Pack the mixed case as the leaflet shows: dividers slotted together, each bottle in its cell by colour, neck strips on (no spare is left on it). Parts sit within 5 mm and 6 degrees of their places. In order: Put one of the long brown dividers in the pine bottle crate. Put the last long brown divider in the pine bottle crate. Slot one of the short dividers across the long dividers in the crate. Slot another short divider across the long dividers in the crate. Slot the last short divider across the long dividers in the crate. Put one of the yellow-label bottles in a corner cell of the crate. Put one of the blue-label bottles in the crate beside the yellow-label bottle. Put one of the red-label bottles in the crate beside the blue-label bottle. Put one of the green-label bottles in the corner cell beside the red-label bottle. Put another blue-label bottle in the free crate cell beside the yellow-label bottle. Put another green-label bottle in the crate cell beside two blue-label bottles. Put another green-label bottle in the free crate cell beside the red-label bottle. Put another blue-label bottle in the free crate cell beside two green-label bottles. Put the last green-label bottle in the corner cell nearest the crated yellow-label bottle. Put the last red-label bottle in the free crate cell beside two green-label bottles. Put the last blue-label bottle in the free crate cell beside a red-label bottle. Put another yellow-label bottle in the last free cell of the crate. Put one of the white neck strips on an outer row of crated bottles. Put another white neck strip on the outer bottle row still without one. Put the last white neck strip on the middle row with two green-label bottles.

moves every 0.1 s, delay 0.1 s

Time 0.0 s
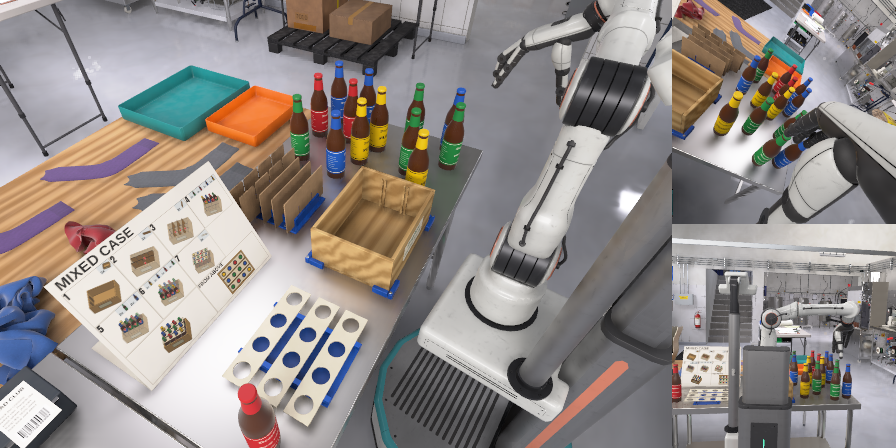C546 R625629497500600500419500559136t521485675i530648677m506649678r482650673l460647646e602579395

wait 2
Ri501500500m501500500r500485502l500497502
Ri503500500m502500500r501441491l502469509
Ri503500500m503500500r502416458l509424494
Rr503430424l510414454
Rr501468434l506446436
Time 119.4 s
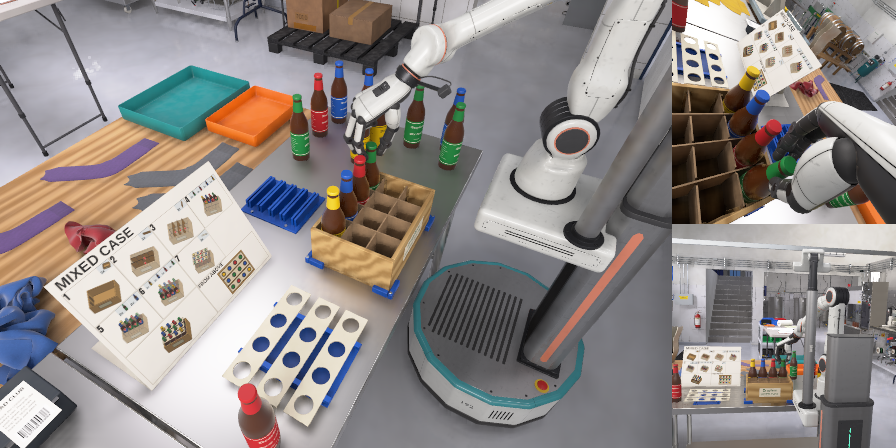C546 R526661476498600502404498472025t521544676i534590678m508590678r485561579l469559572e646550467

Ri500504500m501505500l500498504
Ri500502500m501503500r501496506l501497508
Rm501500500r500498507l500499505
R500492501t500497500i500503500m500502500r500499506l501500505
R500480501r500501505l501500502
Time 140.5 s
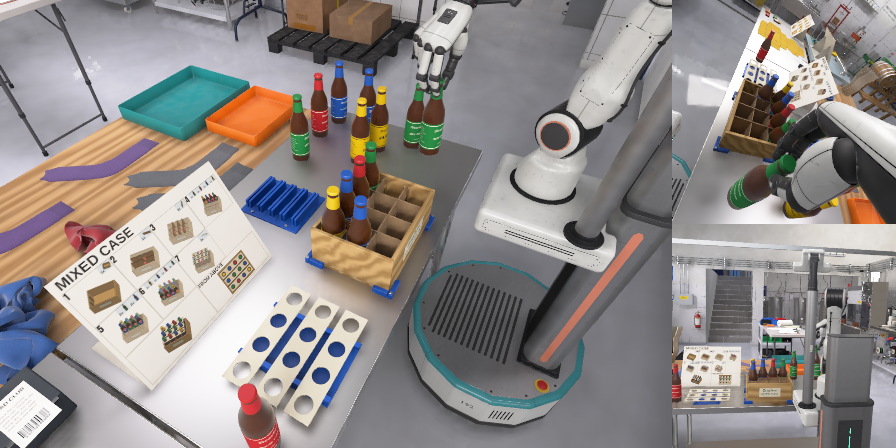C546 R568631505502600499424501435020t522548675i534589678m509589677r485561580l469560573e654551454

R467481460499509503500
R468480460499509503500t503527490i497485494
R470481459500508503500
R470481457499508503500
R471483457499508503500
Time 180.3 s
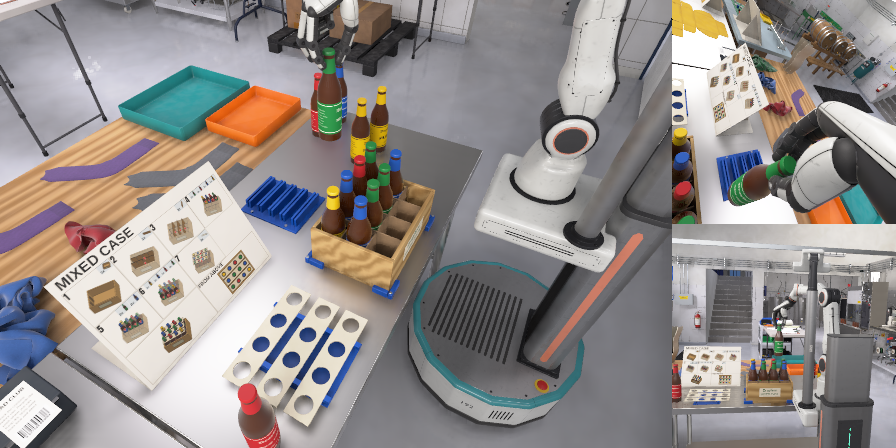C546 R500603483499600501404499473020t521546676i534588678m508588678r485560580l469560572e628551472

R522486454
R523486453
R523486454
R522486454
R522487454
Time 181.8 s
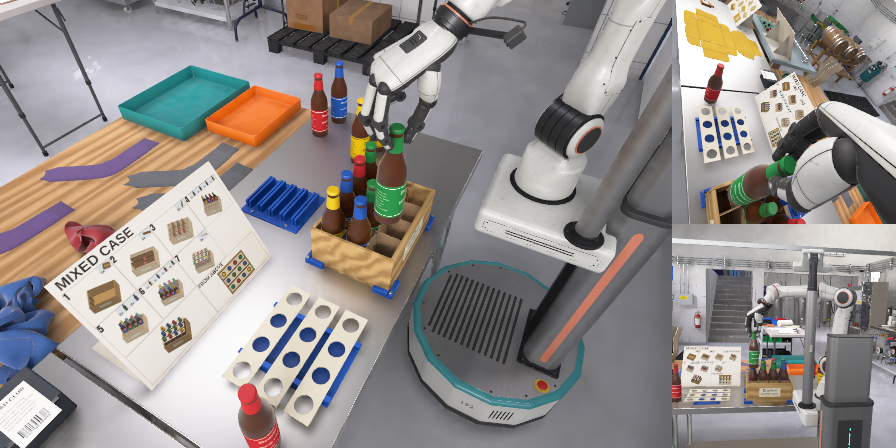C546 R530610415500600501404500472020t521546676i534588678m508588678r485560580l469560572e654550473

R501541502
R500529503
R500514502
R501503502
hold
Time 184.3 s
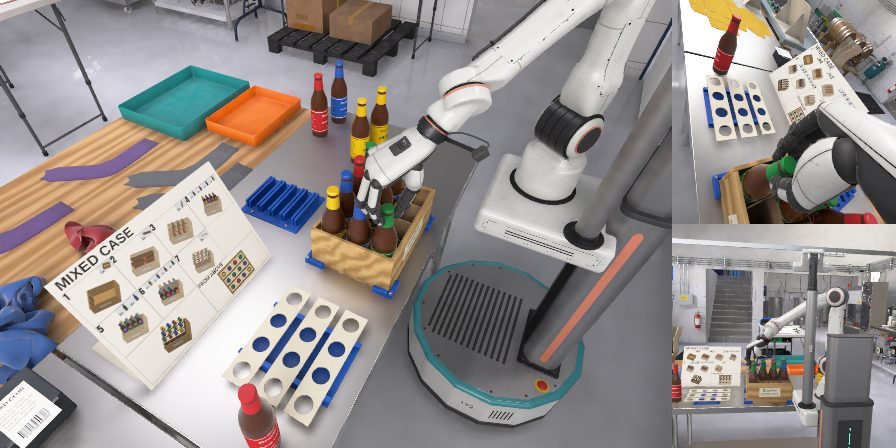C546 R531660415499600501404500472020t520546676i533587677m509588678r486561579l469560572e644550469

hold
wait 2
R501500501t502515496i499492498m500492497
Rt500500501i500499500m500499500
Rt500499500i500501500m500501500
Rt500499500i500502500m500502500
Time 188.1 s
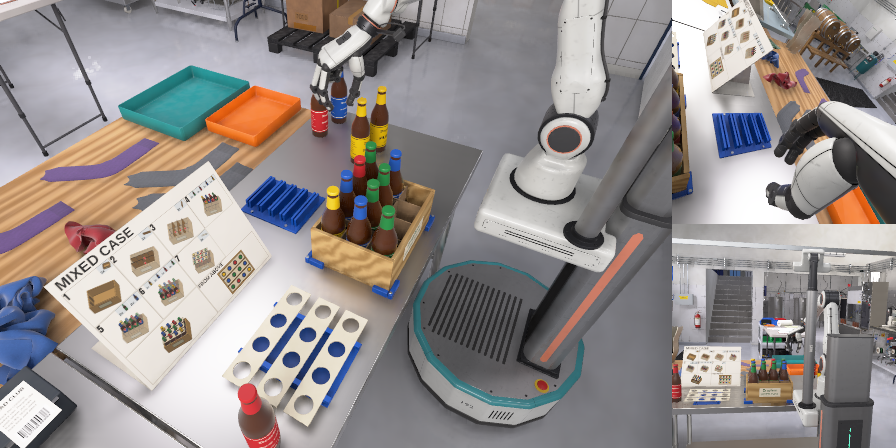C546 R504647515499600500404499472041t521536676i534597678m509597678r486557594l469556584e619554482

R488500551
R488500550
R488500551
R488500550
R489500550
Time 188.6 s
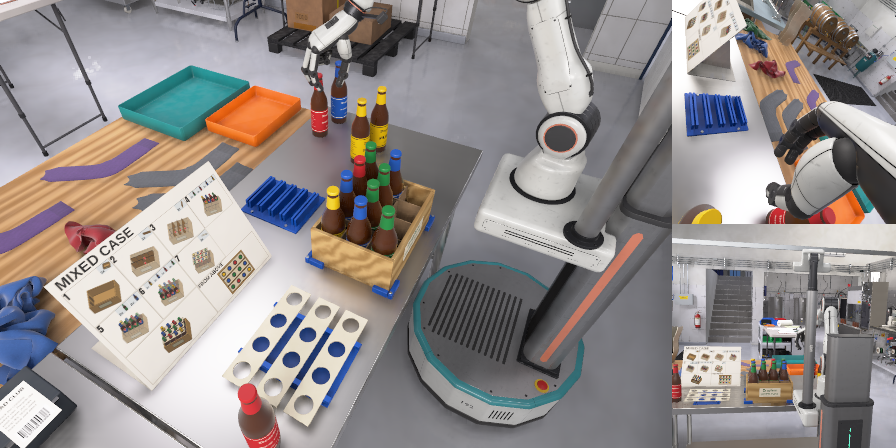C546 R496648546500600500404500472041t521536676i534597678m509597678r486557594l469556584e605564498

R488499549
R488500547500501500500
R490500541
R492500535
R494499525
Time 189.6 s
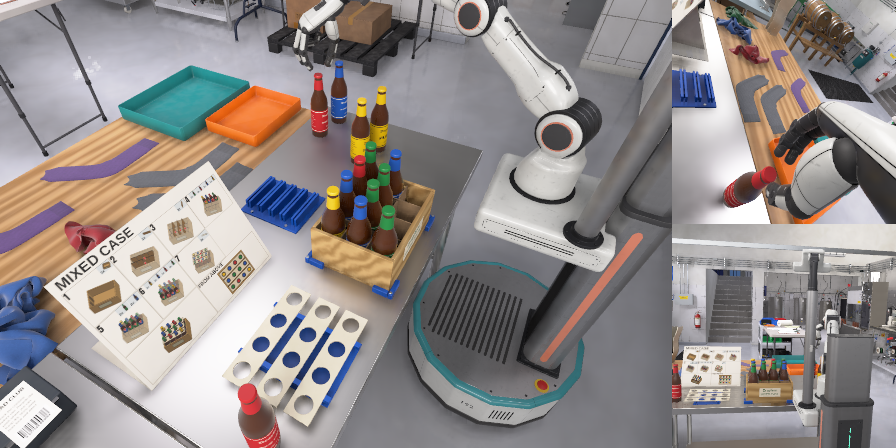C546 R487648579500600500404500472041t521536676i534597678m509597678r486557594l469556584e590590521

hold
R501499498
R500499497
hold
R501499499
hold
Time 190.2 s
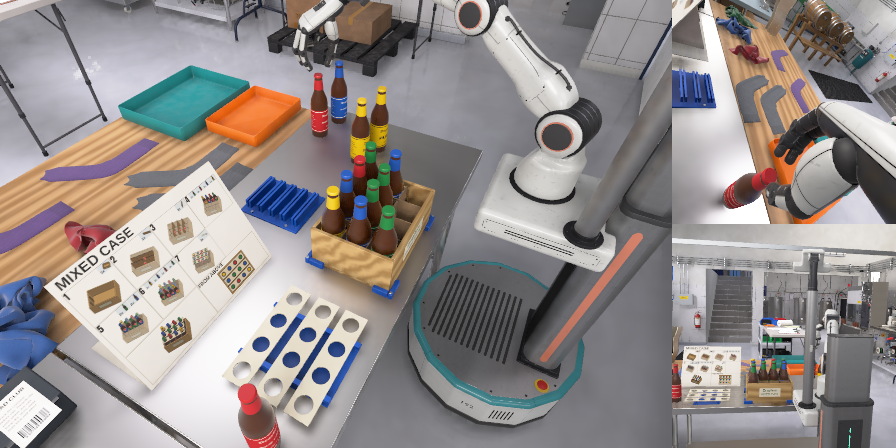C546 R487648579500600500404500472041t521536676i534597678m509597678r486557594l469556584e590589520

hold
R502506499
R502516499t500501500m500498500
R502523500m500499500
R502524500t501509498i500496499m500495498r500500498l501500499
R502522500t500503500i500497500m500498500r500499500l501500500
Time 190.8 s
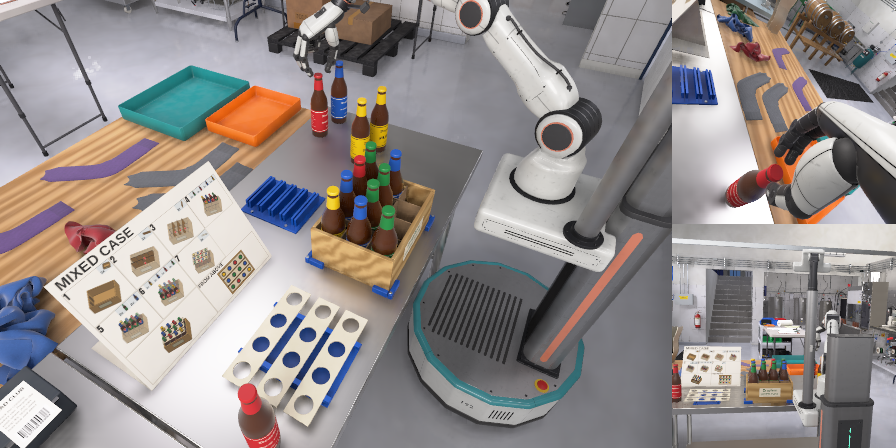C546 R487654579500600500404500472039t521536676i534597678m509596678r486557594l469556584e590589520

R501519499t500505499i500498500m500497499
R501511499t499496501i500502501m500501501r500500501l500500501
Rt500499500i500501500m500499500
Rt500507499i499496499m500496499r500501497l500500498
R501499499t500502500i500497500m500498500r500500501l501500500
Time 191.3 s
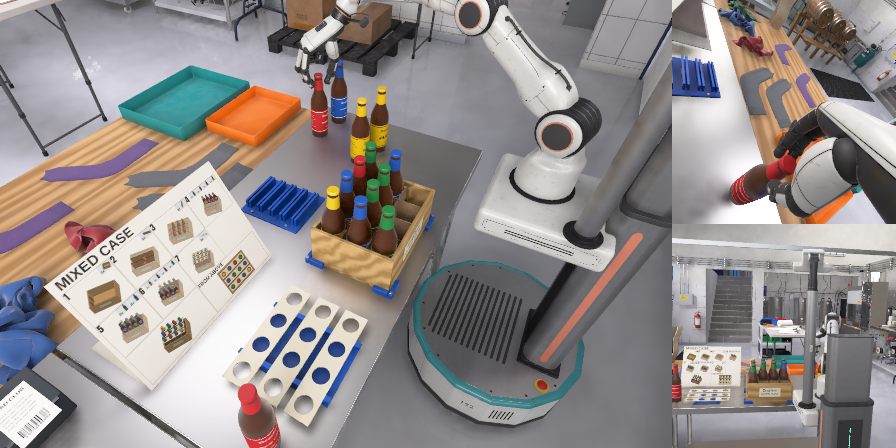C546 R488663579500600500404500472034t521539676i534596678m509594678r486557594l470556585e590589520

Rt500502501i500497501m500496501r500500501l500500501
Rt500500501i501498501m500502501
Rt500502501i500496500
Rt500504500i500494500
Rt500504500i500494500
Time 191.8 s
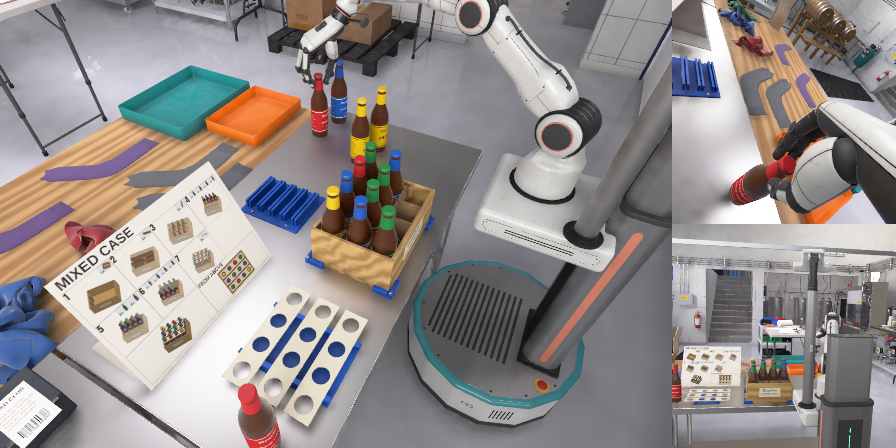C546 R488663579500600500404500472027t522544676i534591678m509592678r486557594l469556585e590589520

Rt500503499i500498499m500498499l501500499
Rt501514496i499494497m500493498r500500497l501500497
Rt502524492i498489496m500488496r500500496l501501496
Rt503527491i497486496m499488496r500500496
Rt502521493i498489497m499491497r500500496l501501496
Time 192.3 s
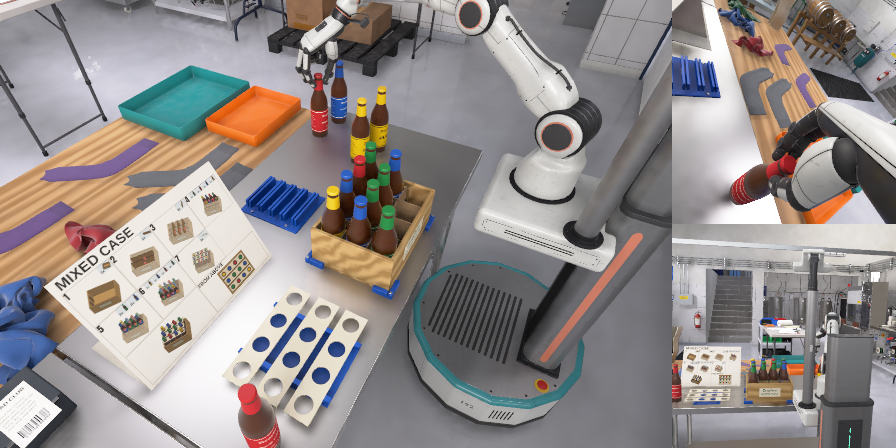C546 R488663579500600500404500472021t521547676i534589678m509590677r486557591l470556582e590589520

Rt502521493i498488496r500500496
Rr500500496l501501497
R501495500r500501496l500501497
R501491500
R500478499t503524492i498487496m500489496r500501496l500501497
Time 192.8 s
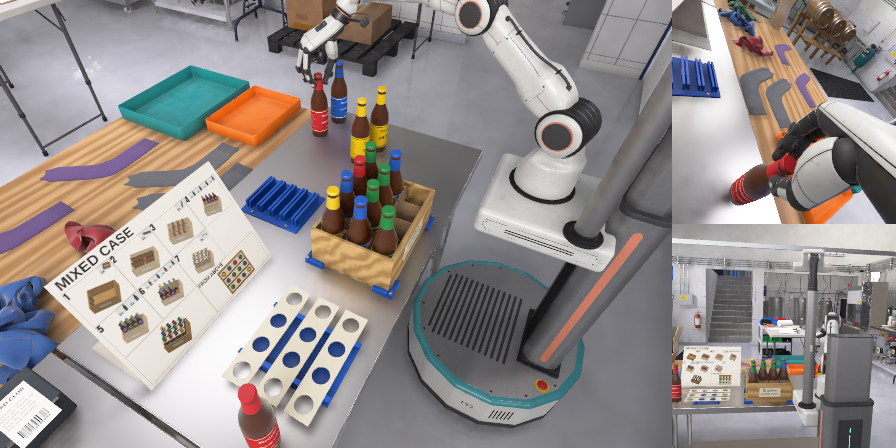C546 R488662579500600500404500472021t521547676i534588678m508590677r486558585l470558577e590589520

R500464499t503527490i497485495m500487495r499501496l500501497
R501458499t503530488i497484494m500486494l500501497
R502463499r499502498
R501477499
Rt503530489r500502499
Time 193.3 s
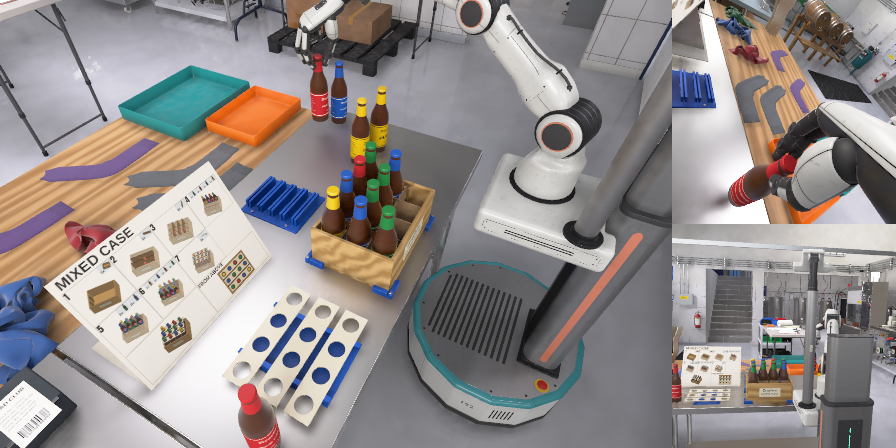C546 R488647579500600500404500472020t522548676i534588678m509590677r486559581l469559573e591588520

R501498499
hold
hold
hold
hold
hold
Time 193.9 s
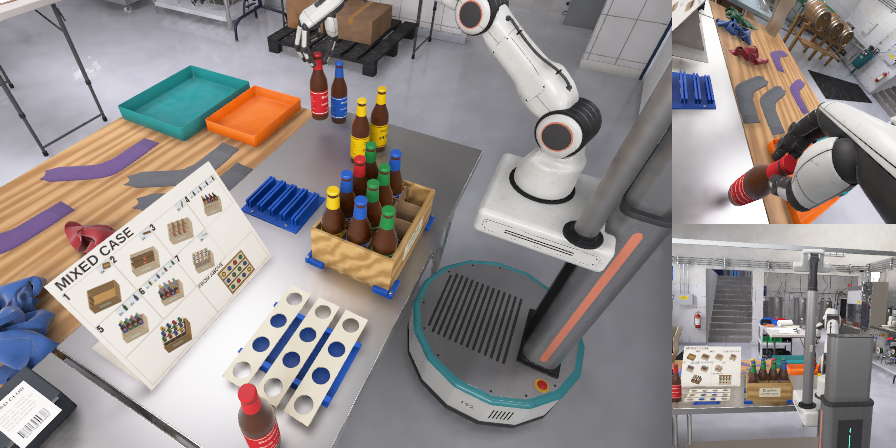C546 R488645579500600500404500472020t522548676i534588678m509590677r486560580l469559573e591589520

hold
R502484497
R503469493
R506456485
R509454476
R512456468
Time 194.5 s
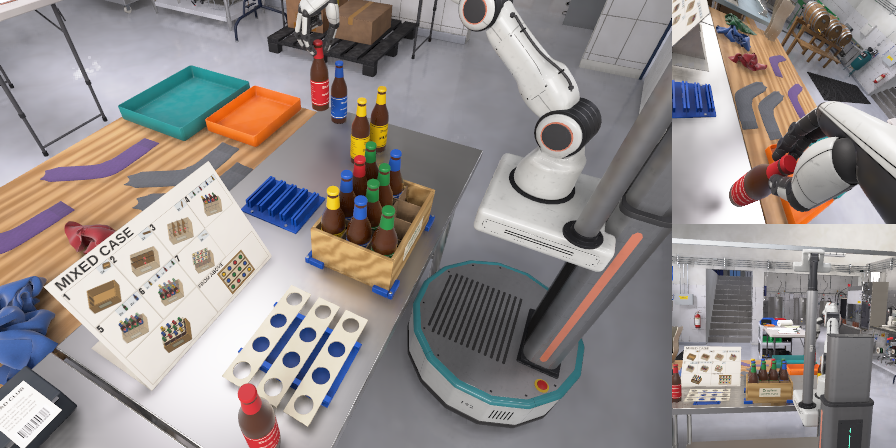C546 R489635576500600500404500472020t522548676i534588678m509590677r486560580l469559573e592585518

R514462462
R515468458
R516472455
R517476454
R517478452
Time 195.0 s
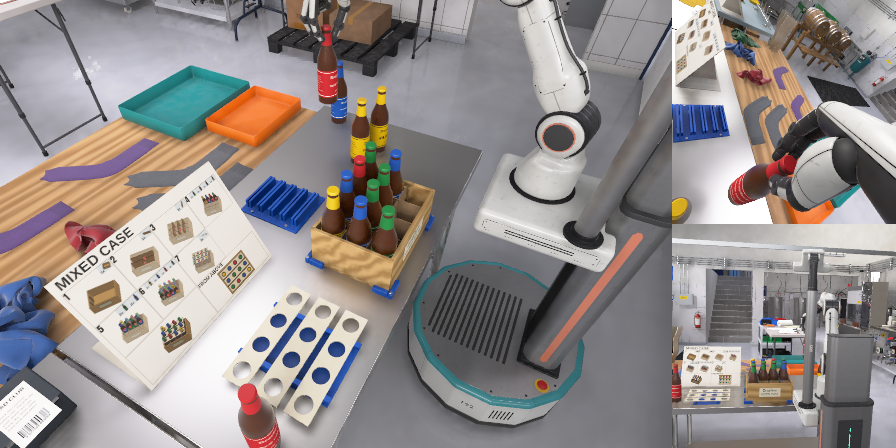C546 R496616555500600501404500473020t522548676i534588678m509590677r486560580l469559573e604566502

R517481451
R518483450
R518485450
R518486452
R518487451
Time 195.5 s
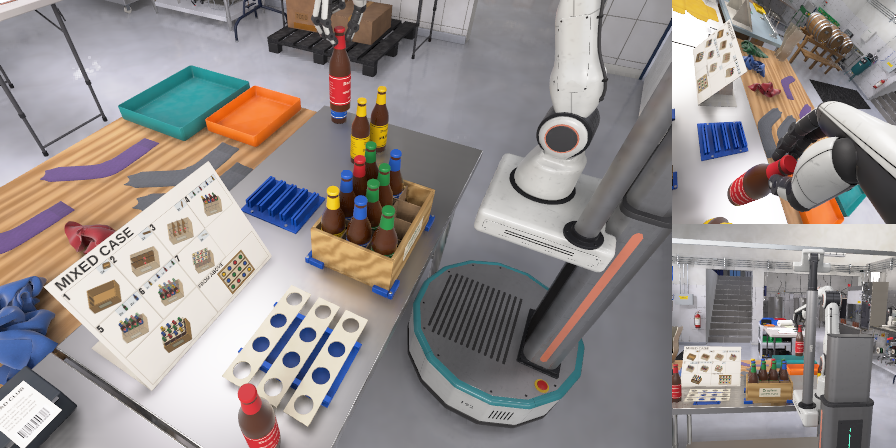C546 R506607525500600501404500473020t522548676i534588678m509590677r486560580l469559573e620554483

R519487449
R519487449
R518486451
R518486450
R518487450499499501500
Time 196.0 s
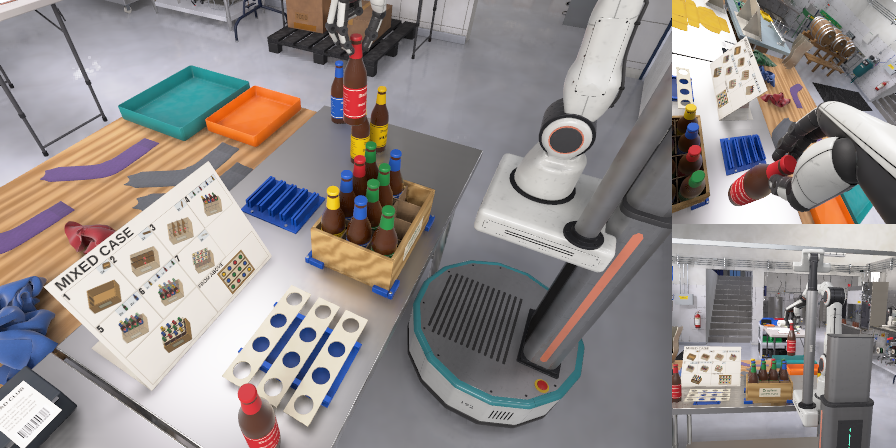C546 R516601498500600501404500473020t522548676i534588678m509590677r486560580l469559573e638550470

R519488450
R519487451499500500500
R518487451
R518488451
R518491451
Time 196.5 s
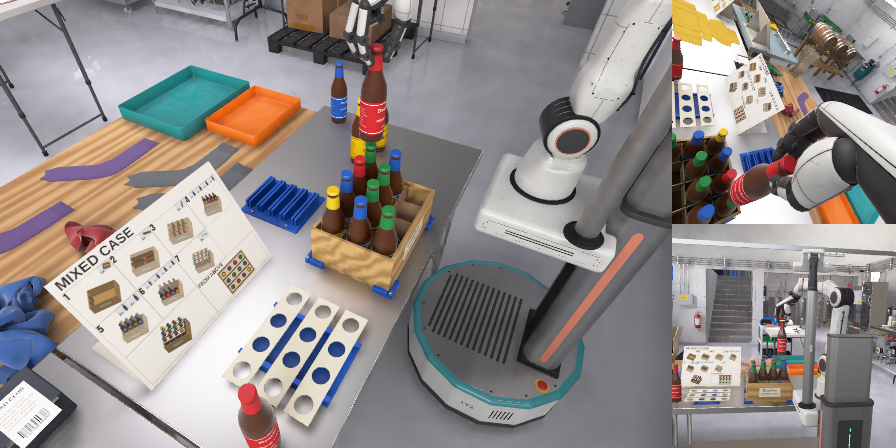C546 R526596470499600501404499473020t522548676i534588678m509590677r486560580l469559573e655550465

R518493450
R518497449
R518502450
R517511453
R516519458
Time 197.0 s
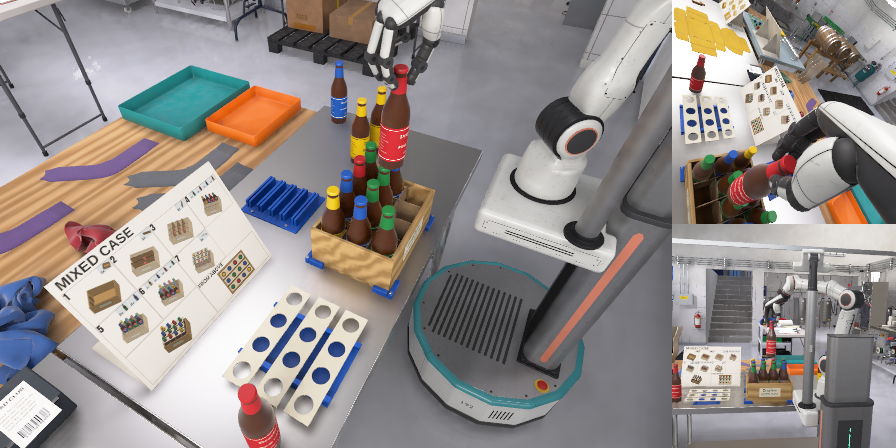C546 R534595445499600501404499473020t522548676i534588678m509590677r486560580l469559573e665553471

R512531468
R508541480499499501500t502529489m500485493
R504548491
R502548498
R501541502
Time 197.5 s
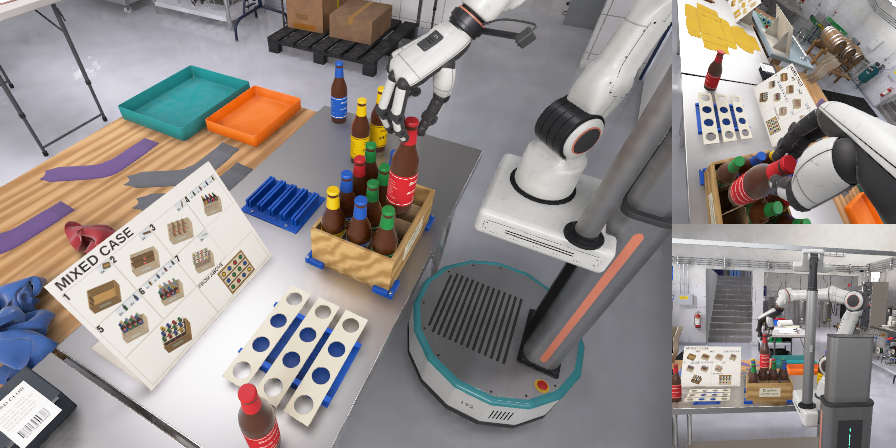C546 R540618429498600501404499472020t522548676i534588678m509590677r486560580l469559573e668554477

R501531502
R500515502
hold
hold
R501498502
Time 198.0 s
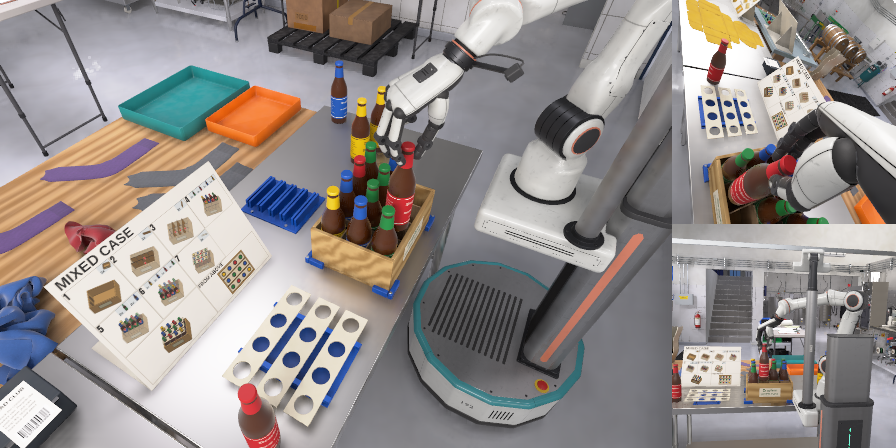C546 R540629429498600500404498472020t522548676i534588677m509590677r486560580l469559573e668554477

hold
R500502502500501500500
R499505503
R499508503
R500509502501500500500
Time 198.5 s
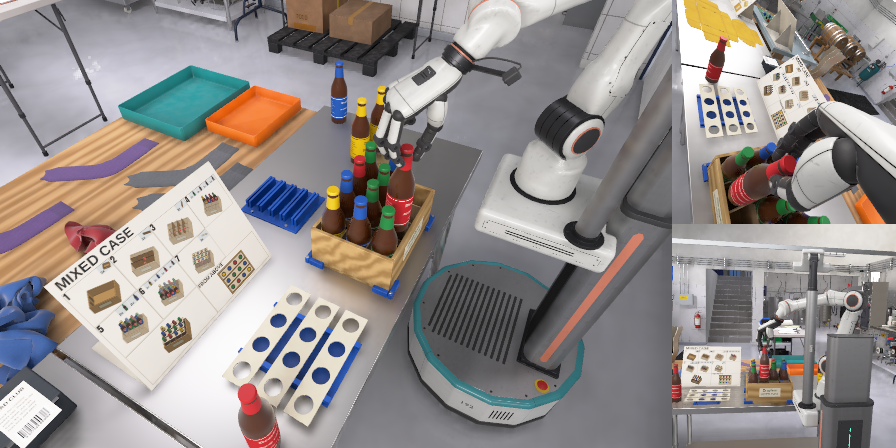C546 R540631429498600500404498472020t522548676i534588678m509590677r486560580l469559573e668554476

R500510501
R501510501
R501505501
hold
hold
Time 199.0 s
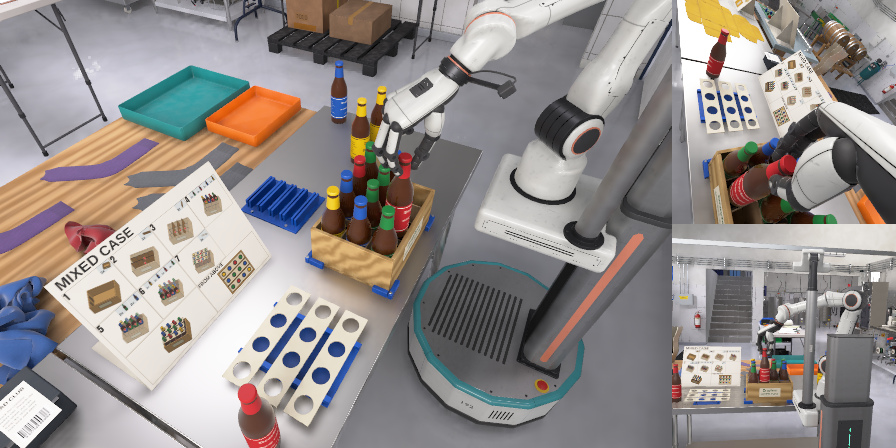C546 R540637430499600501404499472020t522548676i534588677m509590677r486560580l469559573e666553476

hold
hold
R500498502
R500498503
hold
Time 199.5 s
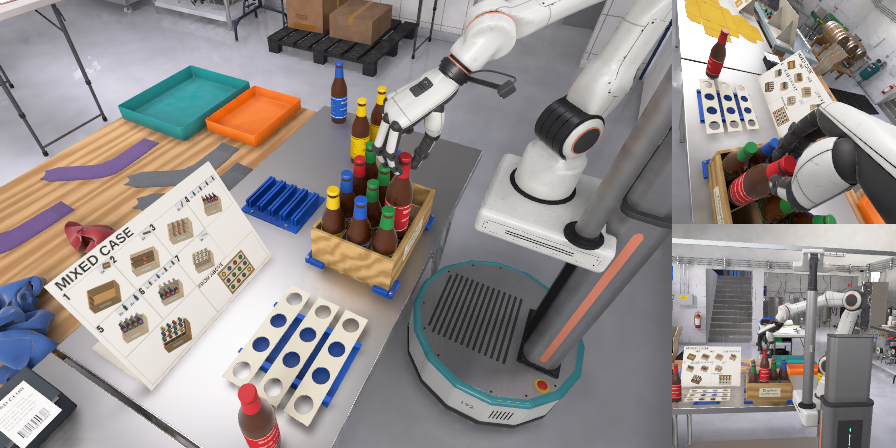C546 R539637430498600501404499472020t522548676i534588677m509590677r486560580l469559573e666553476

hold
hold
hold
hold
R500510501
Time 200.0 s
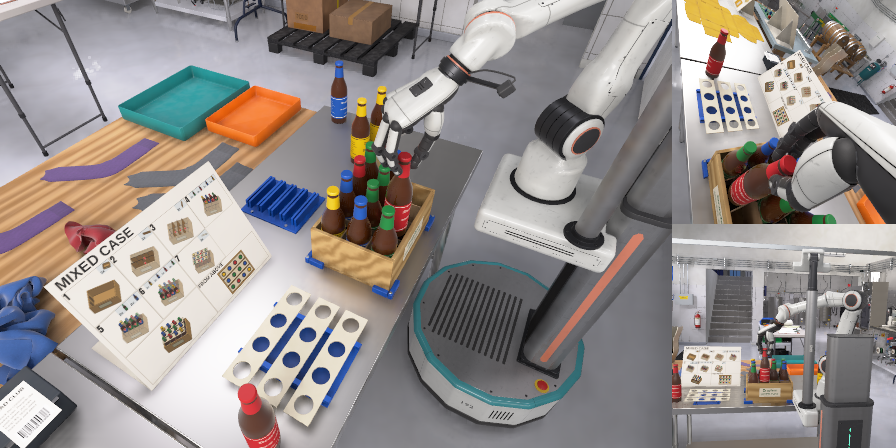C546 R539637430498600501404499472020t522548676i534588677m509590677r486560580l469559573e666553476

R500523500
R501534500
R501537499
R502535500
R501528500
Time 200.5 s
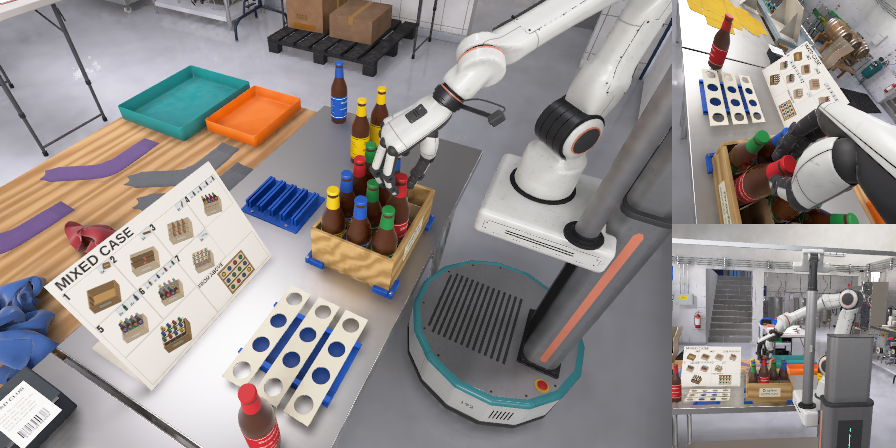C546 R539653430499600502404500472020t522548676i534588677m509590677r486560580l469559573e662552474

R501519500
R501512501499500501500
R501505501
hold
hold
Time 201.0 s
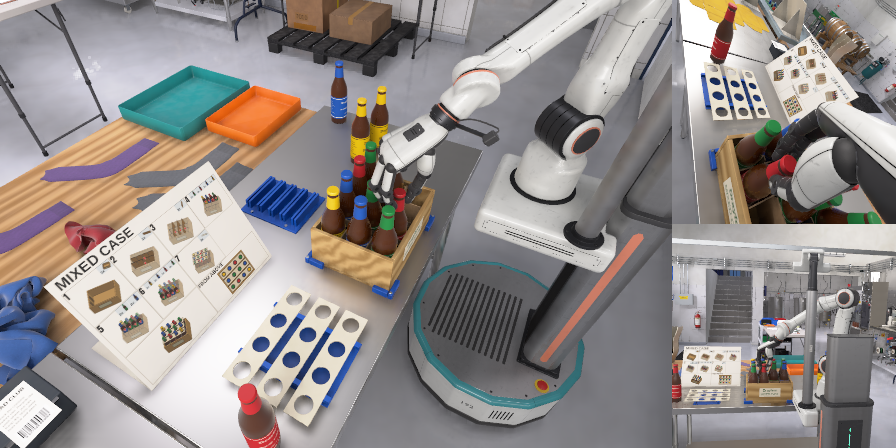C546 R539661429498600501404499472020t522548676i534588677m509590677r486560580l469559573e657551473

R501500501t502522492i498488496m499489495
Rt500508498i499496499m500496499
Rt500499500i500501500m500501500
Rt500499500i500501500
Rt500499500i500502500m500502500
Rt500498500i500502500m500502500
Rt500496500i500504500m500504500
hold
Rt500496500m500502500r500499502l500499502
Rt500497500i499500500m500499500r500498506l500498505
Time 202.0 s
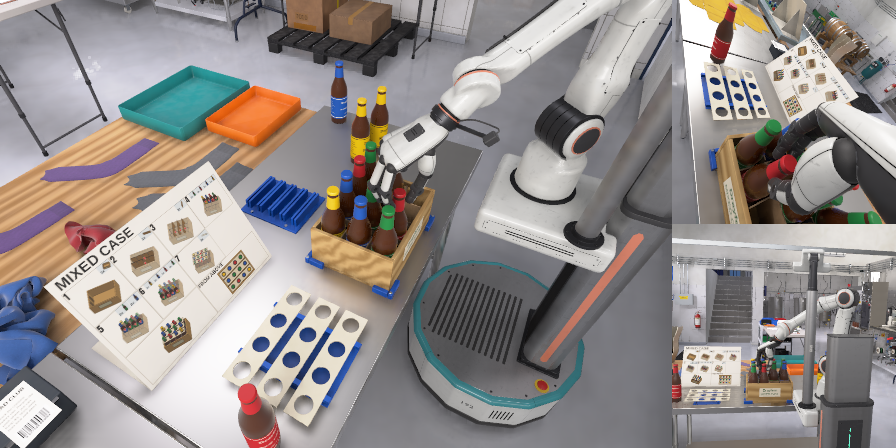C546 R539662429498600501404498472031t522542676i534594678m509595677r486560580l469559573e657551473

R501497501t500495500i499502500m500501500r500498505l500498504
R501485501t500495500i499503500m500502500r500498509l501498507
R500472502i500503500r500499507l501499506
R499467505r500499506l501499506
R498471510r500500503
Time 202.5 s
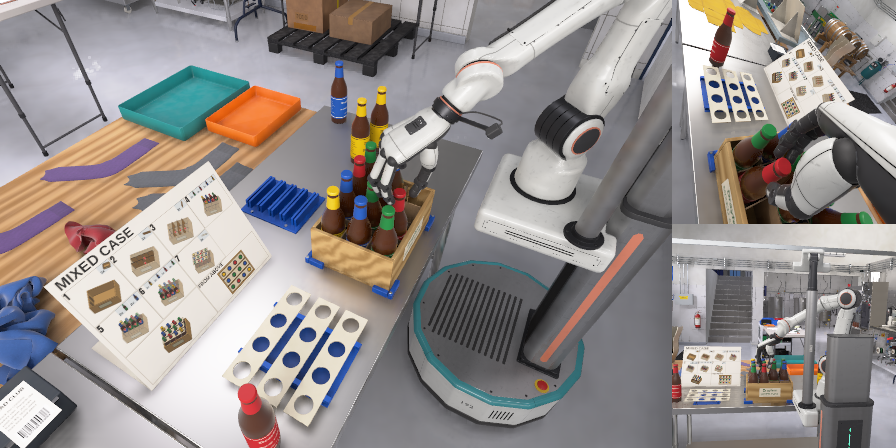C546 R539656430498600501404498472040t521536676i533597678m509597677r486557590l469556581e661552474

R495480526500501499500r500500502
R493490541500502499500
R491496550500502500500l500500501
R490499554501502500500
R490500556501502499500
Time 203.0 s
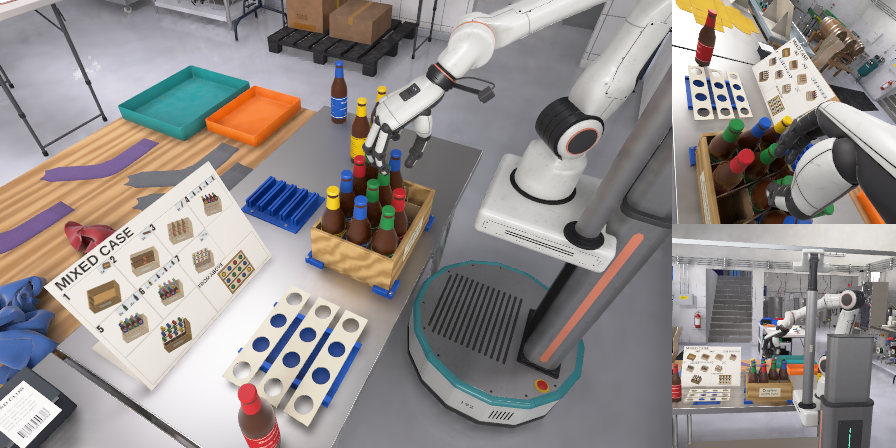C546 R537647443498600500403498474041t521535676i534597678m509597677r486557593l470555584e666553470

R490501554501502499500
R490501554501502500500
R490501555501502500500
R490500555501503500500
R490501556
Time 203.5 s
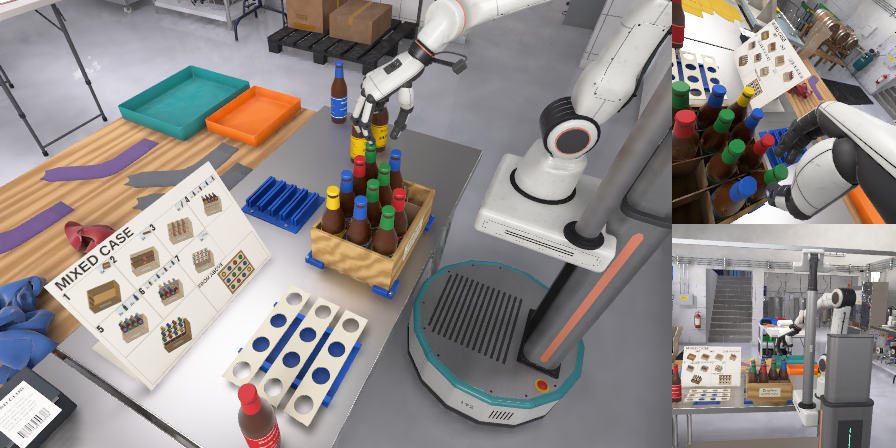C546 R531647472499600499403499477041t521535676i534597678m509597677r486557594l469555585e657551464

R491501555502502500500
R491501554502503500500
R491501554
R490501553501502499500
R490500554501502499500
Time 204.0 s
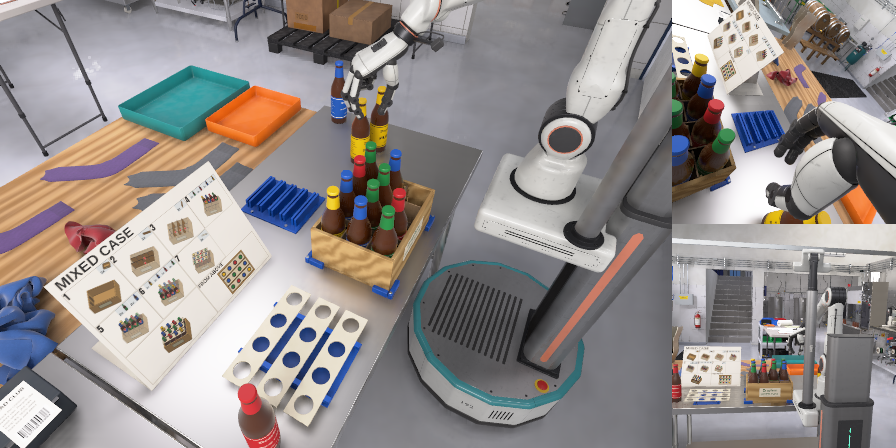C546 R525647505499600500402499481041t521535676i534597678m509597677r486557594l469555585e641550468

R491500554501502500500
R491500553501502500500
R491500553501503500500
R491501552
R491500553501502501500
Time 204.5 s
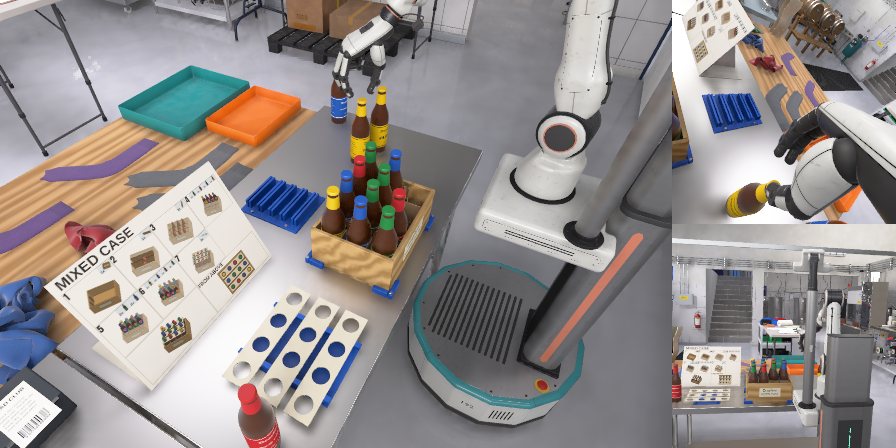C546 R519647535500600499401500485041t521535676i534597678m509597677r486557594l469555585e626552482

R491500552501502501500
R491500552501502500500
R490500552501502500500
R490500552501503500500
R491499553
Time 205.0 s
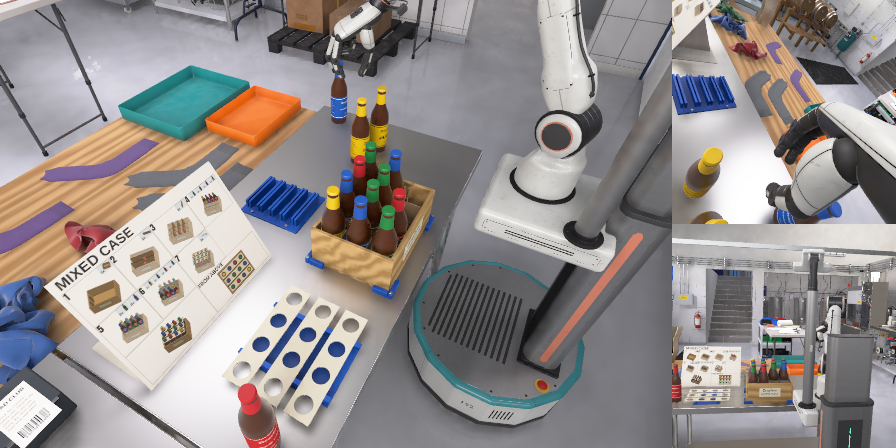C546 R513647564501600499401501488041t521535676i534597678m509597677r486557594l469555585e613561500

R491499552501502501500
R491500550502502501500
R491500549502502501500
R493500540501502501500
R494499531501502501500
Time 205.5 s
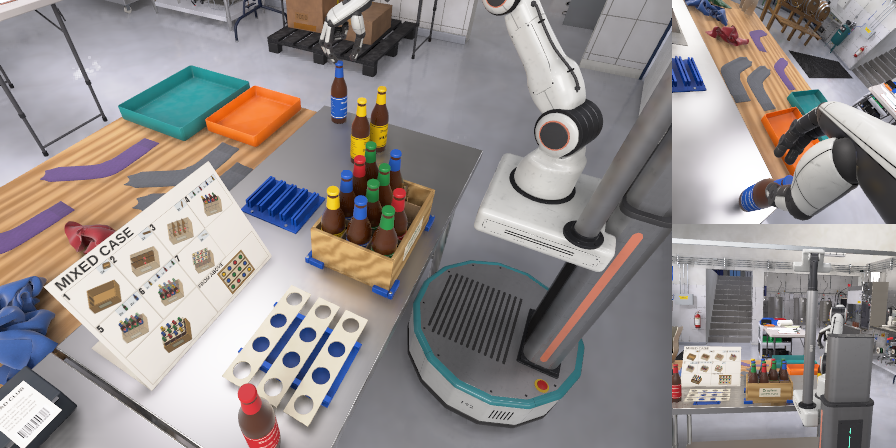C546 R508647591501600500400501491041t521535676i534597678m509597677r486557594l469555585e602579520

R496499517
R499499505
hold
hold
hold
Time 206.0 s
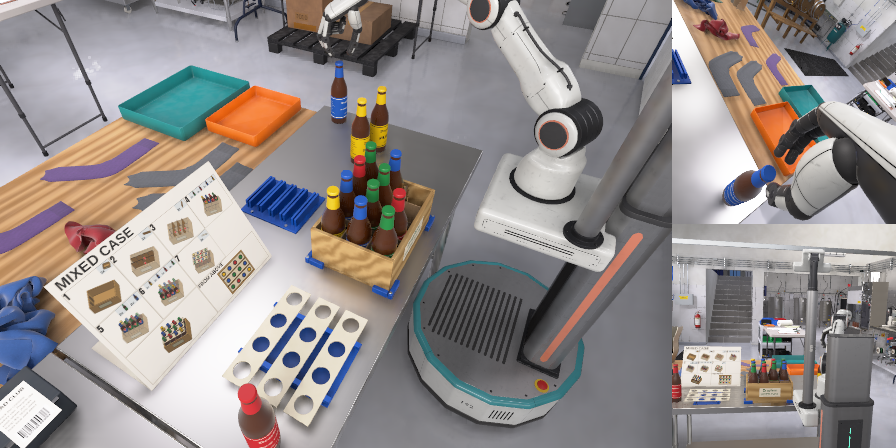C546 R506647603500600500400500493041t521535676i534597678m509597677r486557594l469555585e599588527

hold
R501498498
R500498497
hold
hold
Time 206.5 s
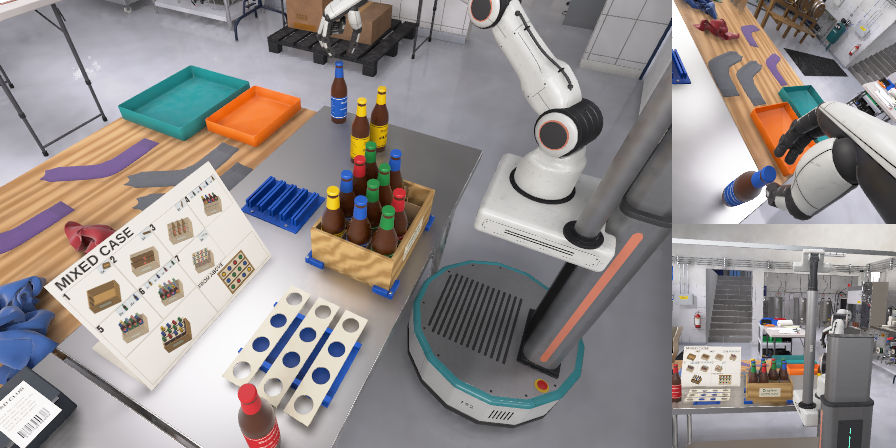C546 R506647602500600501400500493041t521535676i534597678m509597677r486557594l469555585e599587526

hold
R501508499
R501519498t500501500i500498500m500498500
R501525498499500499500t500504500i500496500m500496500
R500524498
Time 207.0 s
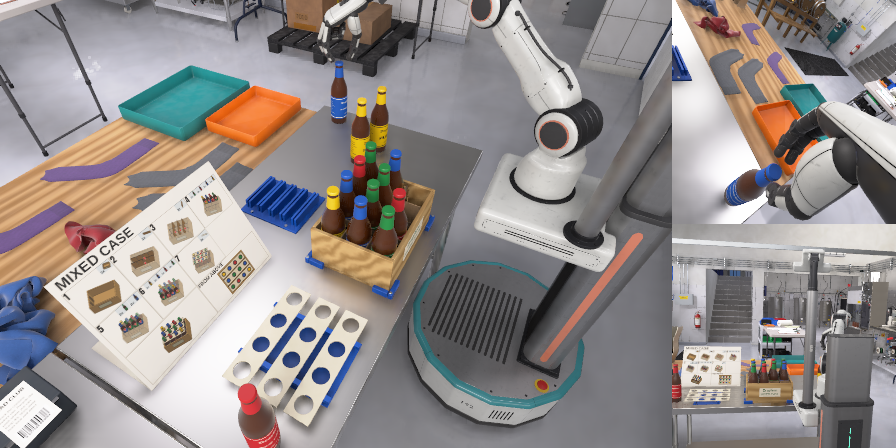C546 R506652602500600500400500493040t521535676i534597678m509597677r486557594l469555585e599587526

R501522499t500501500i500499500m500500501
R501518499t500507499i499496499m500497499r500500498l501500498
R501510499t500499500i500501500m499500500r499500500l501500500
R501503499t500505499i500497500m500497499r500500498l501500498
Rt501509498i500495499m500495499r500500496l500500496
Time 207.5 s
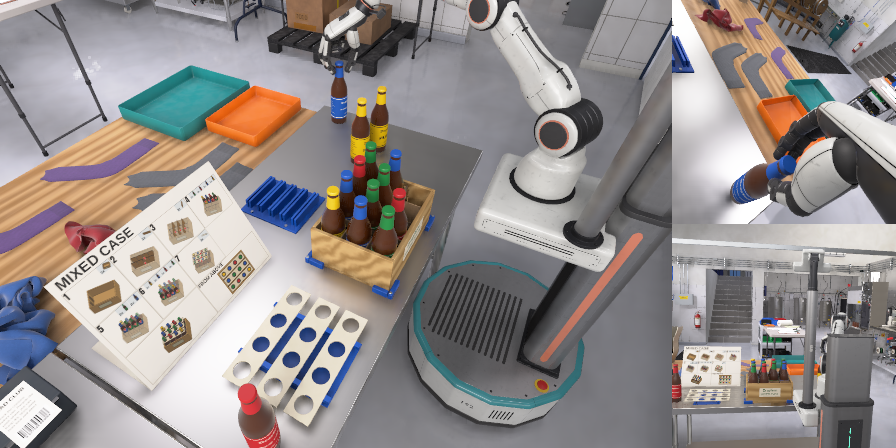C546 R505662602501600499400501493030t522542676i533592677m509593677r486557593l470555584e599589527

Rt501514497i499493498m500493498l501500496
Rt502520494i499490497m499490496r500500496l501501496
Rt502525491i498487496m499487495r500501496l501501496
Rr500501496
Rt502525491i498486496m500485495r500501496l500501497
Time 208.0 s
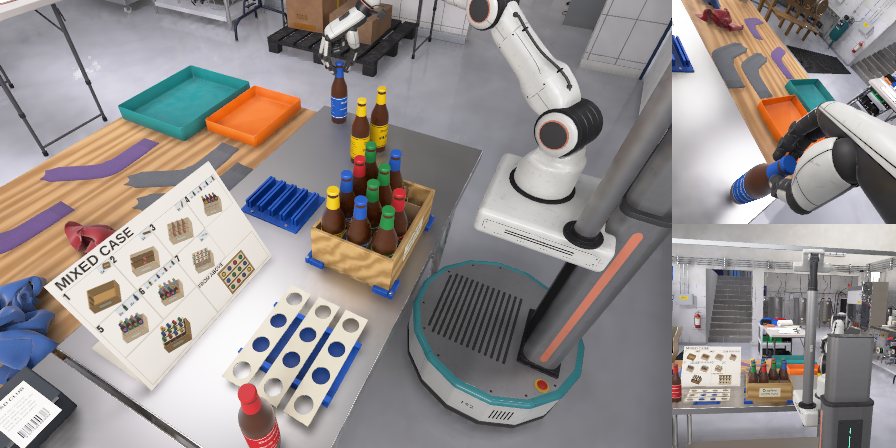C546 R506663602501600500400501493021t522547675i533589677m508590677r486557586l470557578e599588527

R501494499t502525491r500501496l500501497
R501489499t502526491i498485496m500485494r499501496l500501497
R500475499l500501497
R500463499r499502498l500501498
R501458499
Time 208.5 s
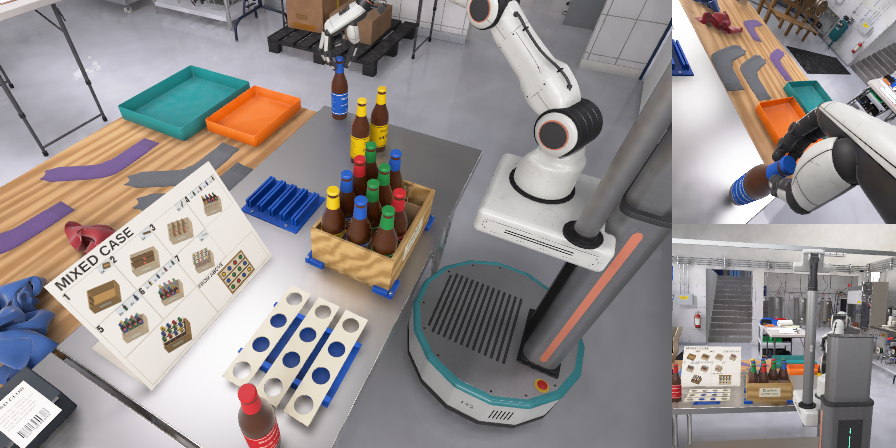C546 R505659602501600500400501493021t522547675i534588677m509590677r486558581l470558574e599588527

R501464499
R501479499r500502499l500501500
hold
R500498499
hold
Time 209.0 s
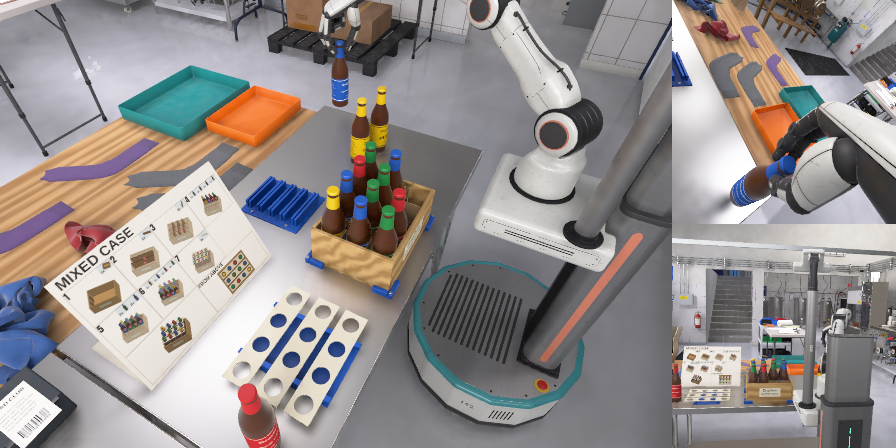C546 R506645602501600500400501493021t522547675i534588677m509590677r486561580l469560572e599588527

hold
hold
hold
R502498499
hold
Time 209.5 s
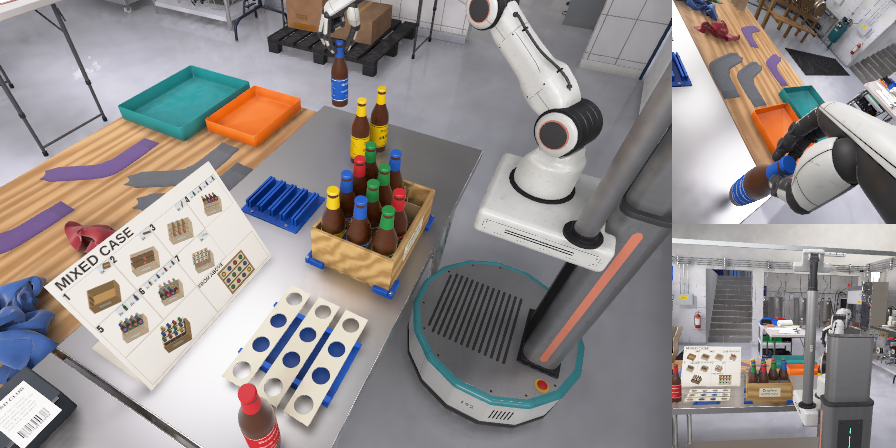C546 R505645602501600500400501493021t522547675i534588677m509590677r486561580l469560572e599588527

R501498499
hold
hold
hold
R502483497
R503467494
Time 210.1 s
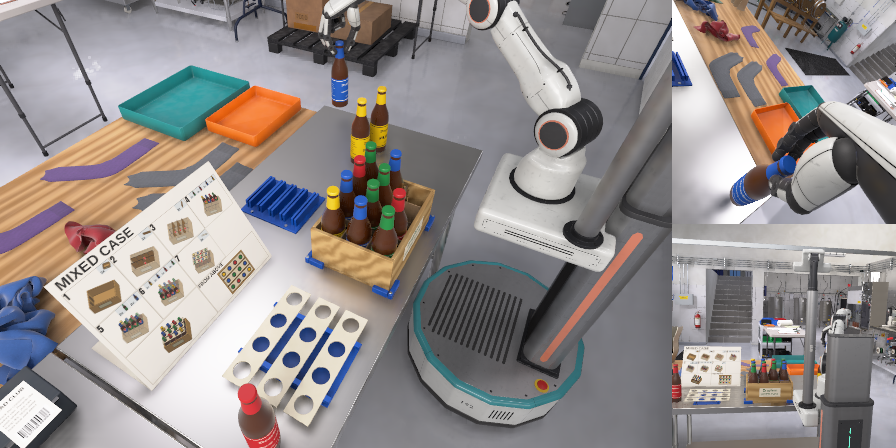C546 R505645602501600500400501493021t522547675i534588677m509590677r486561580l469560572e599588527

R504454487501499501500
R506450478
R509452469500499500500
R510457463
R511463458499498499500
